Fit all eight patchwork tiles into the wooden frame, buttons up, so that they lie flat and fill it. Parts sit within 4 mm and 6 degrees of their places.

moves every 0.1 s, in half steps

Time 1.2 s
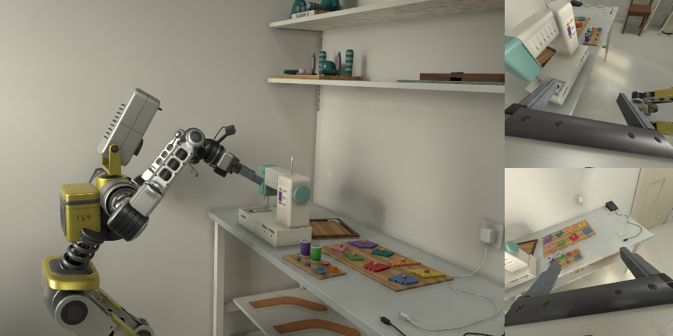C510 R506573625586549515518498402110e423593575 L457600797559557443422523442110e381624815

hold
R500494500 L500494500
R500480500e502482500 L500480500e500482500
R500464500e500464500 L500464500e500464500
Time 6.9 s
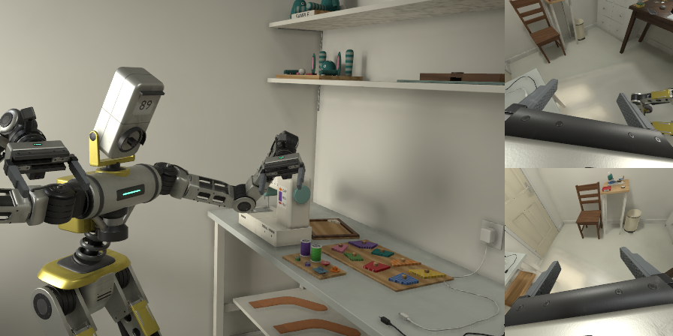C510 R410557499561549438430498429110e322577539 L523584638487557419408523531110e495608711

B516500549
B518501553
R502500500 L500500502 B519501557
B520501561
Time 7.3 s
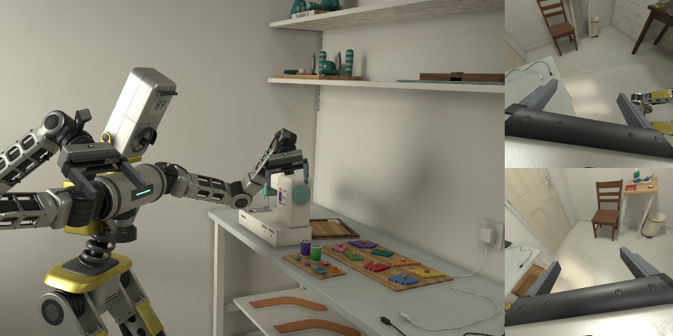C510 R441557501570549449442498419110e348577526 L530584657500557418404523516110e490608724

B521501565
B522501568
B523502571
B525502573
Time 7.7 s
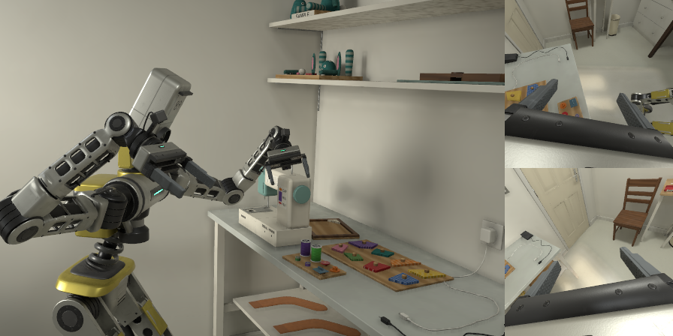C510 R479557511579549465460498408110e383577516 L534584682518557420403523495110e481608740

B526502576
R502500500 B526502578
B526502580
B527502582
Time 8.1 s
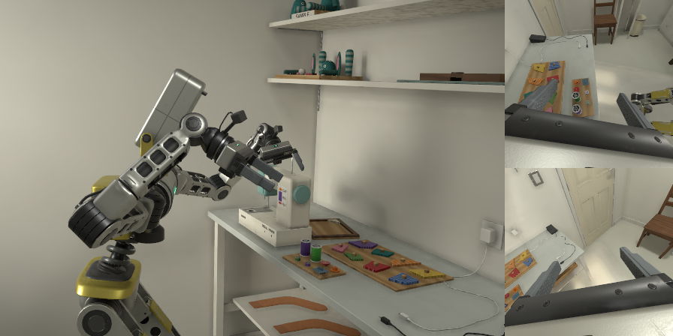C510 R520557533586549484483498401110e425577515 L532584712536557426407523472110e467608755

B527502583
B527502584
B528502585
B528502585
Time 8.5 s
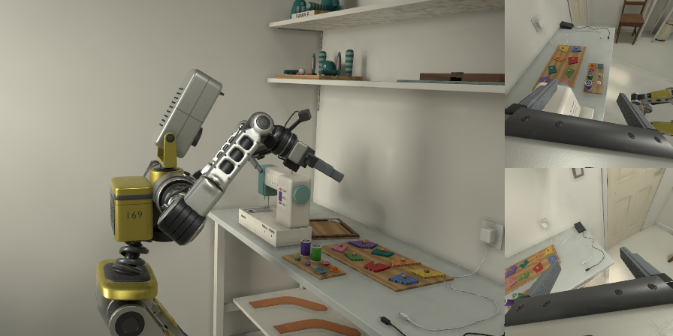C510 R556557566587549507509498400110e470577524 L522584742554557438417523449110e448608767

B528502584
B528502584
B527502584
B527502582
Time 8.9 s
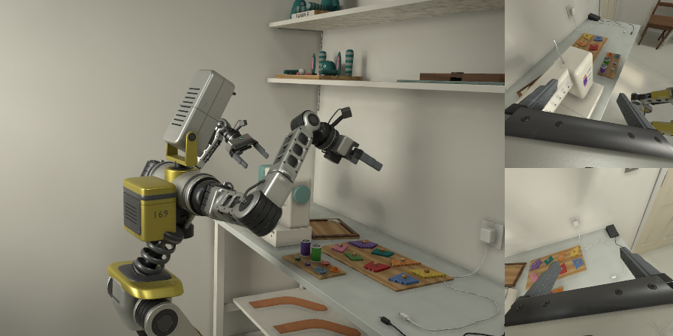C510 R583557608582549529535498406110e510577545 L505584769568557454433523429110e426608774

B527502581
B526502579
B525502577
B525502574
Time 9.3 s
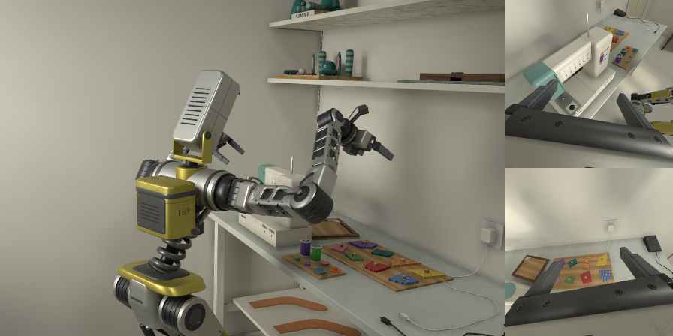C510 R598557652572549548556498417110e542577573 L483584789577557472452523415110e405608775

B524502572
B523502569
B521501566
B520501562
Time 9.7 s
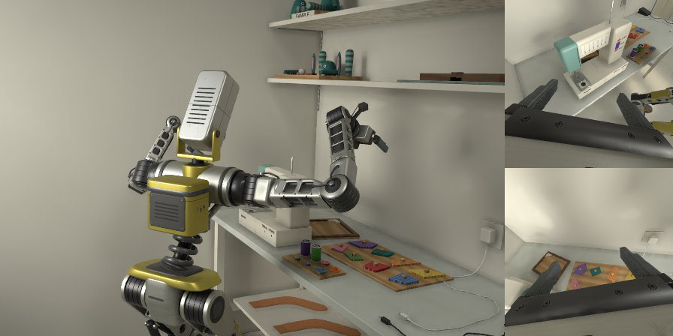C510 R601557693560549562573498431110e564577604 L459584802582557489471523407110e387608772

R500500498 B519501558
B518501555
B517501551
B515500546
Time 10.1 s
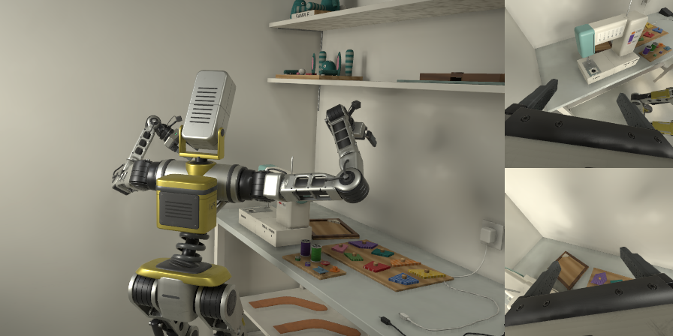C510 R598557725549549572583498445110e576577631 L439584809582557503488523404110e373608766

L502500500 B514500541
R500500498 B512500536
R500500498 B511501532
B509501527
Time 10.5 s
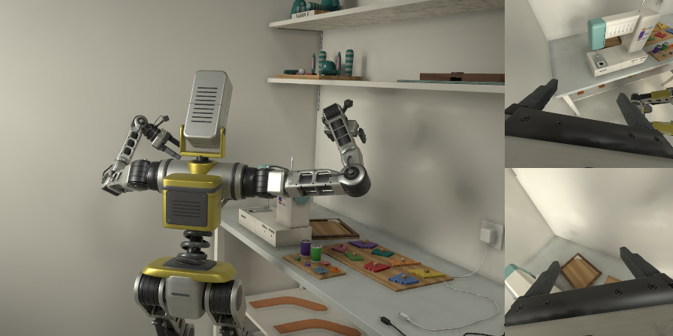C510 R592557746540549577589498455110e582577650 L426584812581557513499523403110e365608762

B507500521
B505500516
R503500496 L502500500 B503500511
L502500500 B502500506
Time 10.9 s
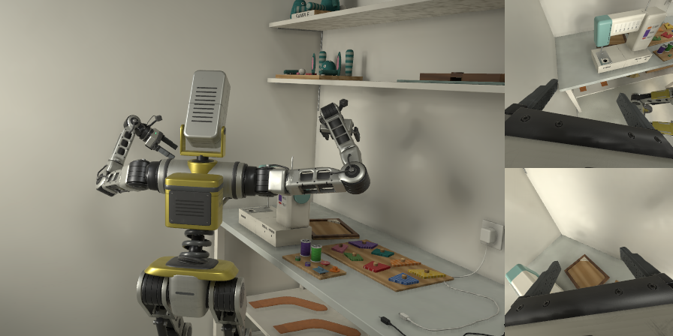C510 R589557755536549579591498460110e583577659 L419584812581557517504523403110e361608759

hold
hold
hold
hold
hold
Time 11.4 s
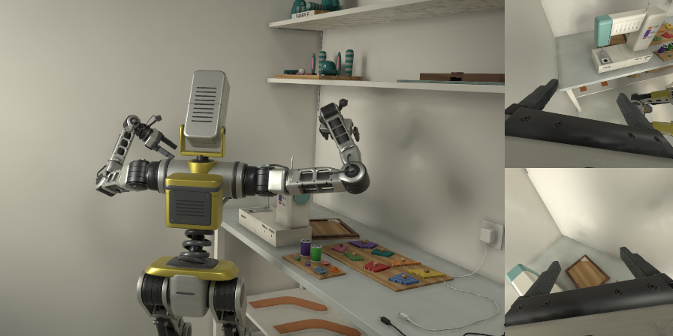C510 R589557756536549579592498460110e583577659 L419584812580557517504523403110e361608759

R510508501500494500492
R520520503498486502471
R531538508496476501500
R540558514496470501479
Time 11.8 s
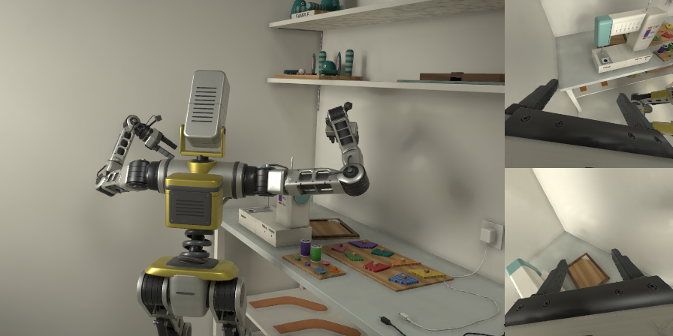C510 R593561757527551582595498470081e582578655 L419584812580557517504523403110e361608759

R548574517496468501500
R552582518496468501487
R552588516496472501500
R549594513496476501497
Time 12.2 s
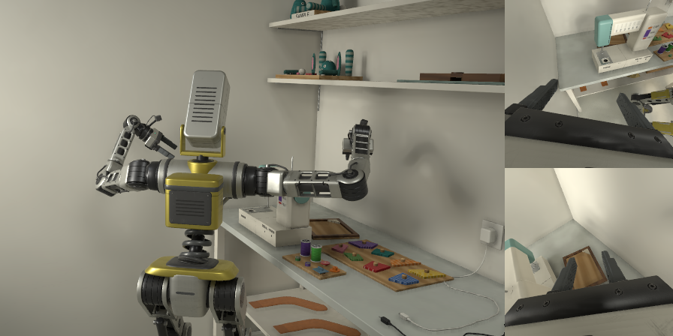C510 R604579760507554584600499493047e581582653 L419584812580557517504523403110e361608759

R545596508498478500500
R544596506498480500500
R540598500496484499500
R537600495496486499500e508518513
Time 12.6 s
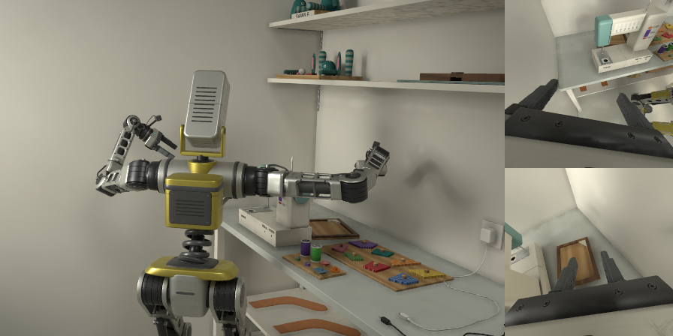C510 R614601762494555583600500507044e582585655 L419584812580557517504523403110e361608759

R532600488498488500500e505520507
R527600482498488498500e505516507
R518602472498490498500e500516500 Le500502500
R509600463498490500500
